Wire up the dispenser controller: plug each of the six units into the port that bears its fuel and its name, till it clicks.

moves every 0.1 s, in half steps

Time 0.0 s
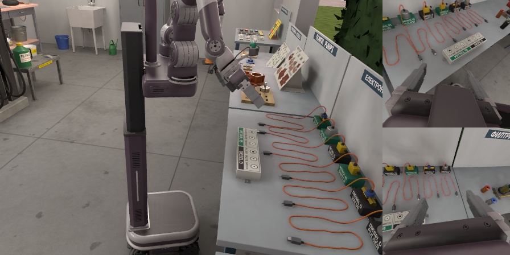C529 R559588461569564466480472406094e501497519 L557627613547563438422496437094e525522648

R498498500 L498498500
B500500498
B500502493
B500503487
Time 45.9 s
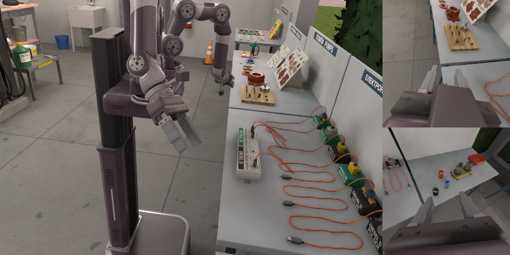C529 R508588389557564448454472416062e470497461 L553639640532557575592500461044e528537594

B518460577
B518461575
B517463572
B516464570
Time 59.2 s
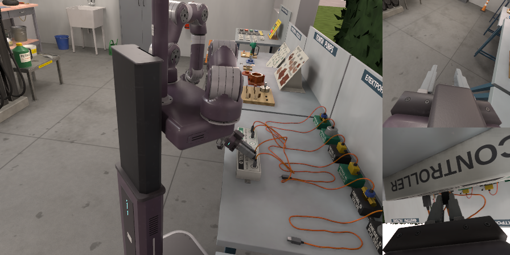C529 R576669507581543461544499590017e528576528 L494639632477557579596500528044e503537580

R499496496500500500500
hold
hold
R498498498500500500527
R497500497
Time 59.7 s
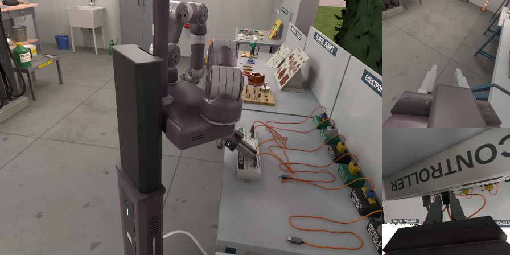C529 R576669507581543461544499590022e528576528 L494639632477558578596500528044e503537580

R486492499503494503500
R477478503509488508500
R475462503515486516500
R478452495519484527500
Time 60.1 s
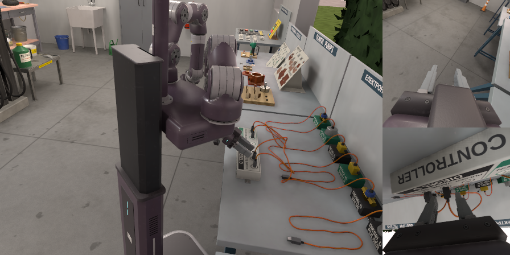C529 R572665508581551470537496593044e524567527 L494639632477558578596500528044e503537580

R485450484523486538500
R492450472523492546500
R498454461519498553500
R502460451515502554500
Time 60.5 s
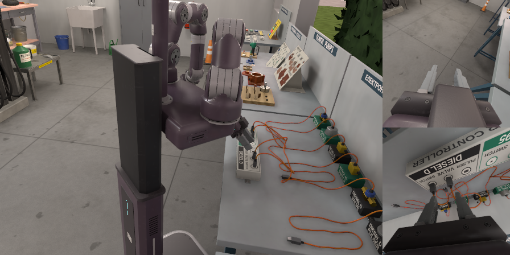C529 R570654503560579487532491594044e535540516 L494639632477557579596500528044e503537580

R507462440511502555500
R509464428509502555500
R517466412509500553500
R524468397508498549500
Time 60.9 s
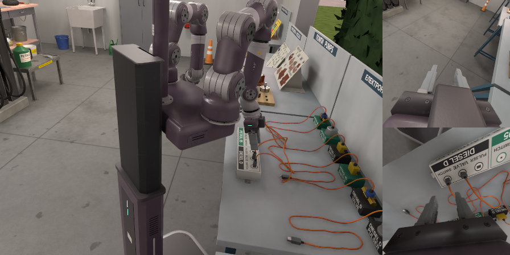C529 R572646487522597494535498594044e557521489 L494639632477558578596500528044e503537580

R528474389508498541500
R530484388507496532500
R533494386509496526500
R535502387509496522500
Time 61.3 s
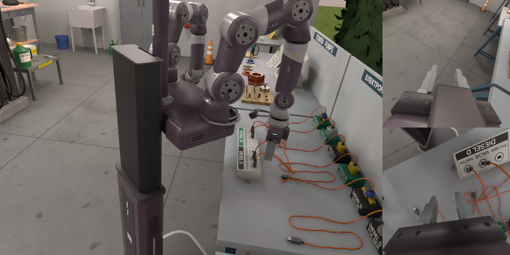C529 R578642463495600502532499595044e571516461 L494639632477557579596500528044e503537580

R535510385508496518500
R533518384509498516500
R533524386507498516500
R533530386503496515500
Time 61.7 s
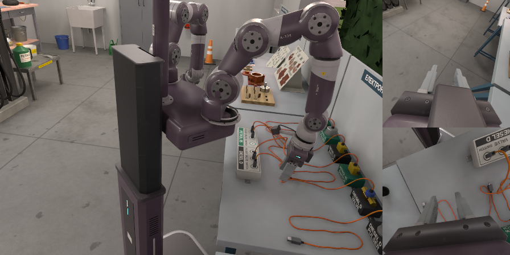C529 R585645439481597511530495595044e580521438 L494639632477557579596500528044e503537580

R532540388501494516500
R531550394500494518500
R526560405498496518500
R521566421498496518500
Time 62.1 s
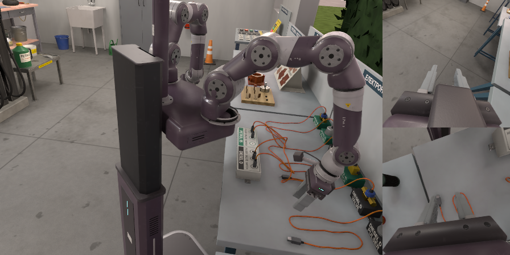C529 R591653419468594512528497596044e587538422 L494639632477557579596500528044e503537580

R514564444499496514500
R509560465498496510500
R504548482
R501534494498498500500
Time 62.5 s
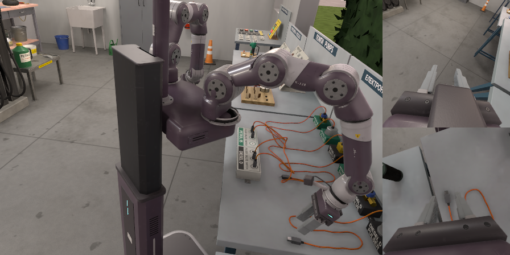C529 R593668408458590512525499597044e592554417 L494639632477557579596500528044e503537580

R500518498
hold
Re507500495
R498500502500500500500
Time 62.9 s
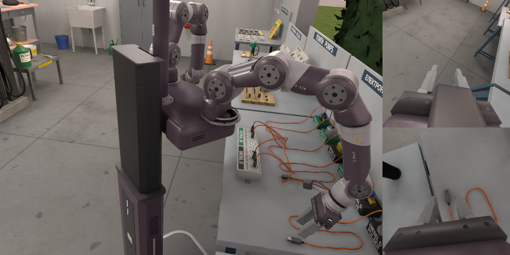C529 R593670407458590511525500597044e592556416 L494639632477557579596500528044e503537580

hold
hold
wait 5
R496498501
hold
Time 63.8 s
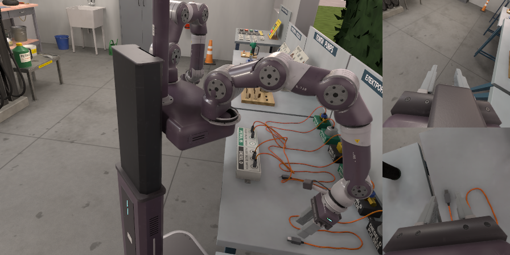C529 R593670408458590511525500597044e592556416 L494639632477557579596500528044e503537580

R498498502
hold
hold
R500516498500500500483
R505534497
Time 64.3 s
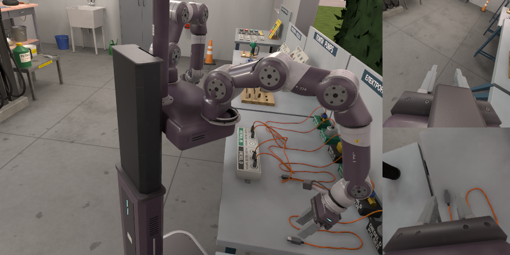C529 R594671408458590511525500597044e593558416 L494639632477557579596500528044e503537580

R505546497
R500550498
R498542500
R498528502
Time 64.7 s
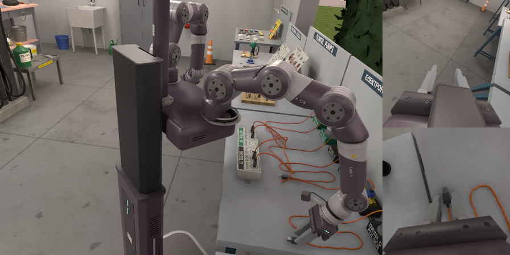C529 R594681407457590511525500597027e594568416 L494639632477557579596500528044e503537580

R498512502
hold
hold
R498498500500500500473
